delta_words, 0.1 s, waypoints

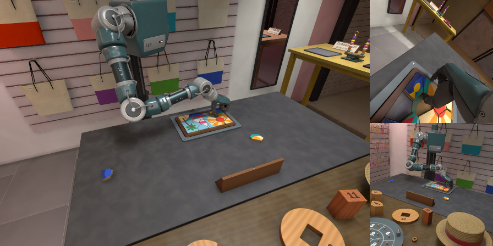R 173 538 850, 9 100 4, 91 -10 41, 25, tips 15 19 124, 15 73 126, 6 44 65, -10 41 58, -22 41 52. Base. Camera 562, -2 58 82, 100 3 0

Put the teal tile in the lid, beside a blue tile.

R right 1 up 2 open 9t500491500i500511500m500499504r500500502l500499502 B500500500
